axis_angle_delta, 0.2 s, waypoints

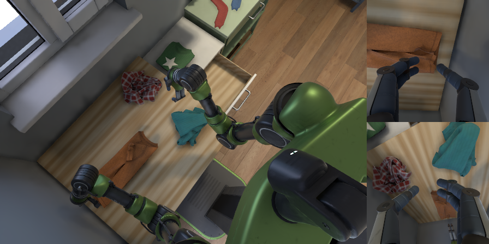R 480 -209 983, 8 16 -98, -96 28 -3, 35, tips 0 -27 146, 12 26 146, -12 26 147. L 490 345 862, 0 0 -100, 4 100 0, 35, tips 0 27 146, 12 -25 147, -12 -25 147. Base. Camera 210 106 1918, 15 -24 -96, -79 -61 3

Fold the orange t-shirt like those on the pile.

right position: 0.0 0.0 0.0; gripper: 3.5; thumb: 0.0 -0.1 0.0; index: 0.0 0.0 0.0; middle: 0.0 0.0 0.0
left position: 0.0 0.2 -0.4; rotation: -1.00 0.04 0.00 0.3; gripper: 3.5; thumb: 0.0 0.0 0.0; index: 0.0 0.0 0.0; middle: 0.0 0.0 0.0
base: 0.0 0.0 0.0
